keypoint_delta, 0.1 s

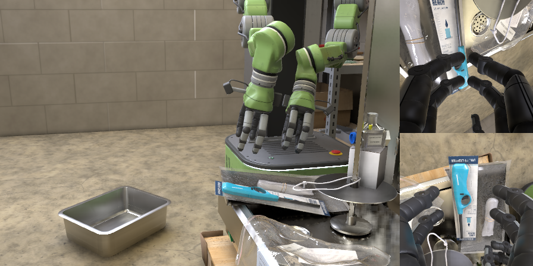R 119 293 1025, -20 97 13, 3 -13 99, 68, tips 18 -42 147, 18 42 146, -18 42 146, -18 -42 146. L 245 324 1075, -25 85 -47, 0 -48 -88, 3, tips 18 10 147, 18 -10 147, -18 -9 146, -18 9 146. Camera 733, 0 26 97, 100 0 0

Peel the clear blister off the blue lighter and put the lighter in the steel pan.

R501521500499501495499500503t500500500i500501500m500501500r500499500 L501521500499502503499498495t500500500i500500500m500500500r500500500
